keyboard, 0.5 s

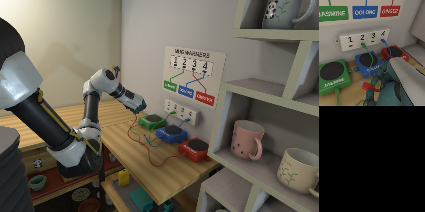R -85 324 785, 5 87 50, 100 -1 -9, 4, tips 19 33 107, 18 59 108, 7 45 62, -10 43 56, -22 42 51. Base. Camera 472, 3 35 94, 100 -8 0

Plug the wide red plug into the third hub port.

> d68 r4 s6 e20 x4 thumb -1 -9 6 index -2 7 6
